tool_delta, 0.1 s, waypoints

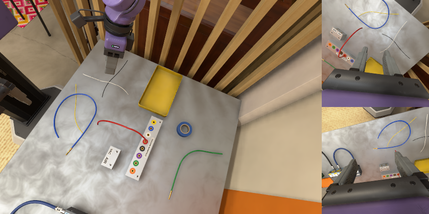R -276 408 114, 0 100 0, 39 0 92, 94. L -81 453 312, -21 96 -20, -8 19 98, 40. Camera 683, 15 92 37, 99 -16 0

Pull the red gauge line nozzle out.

R500500500 L469473530515510471500
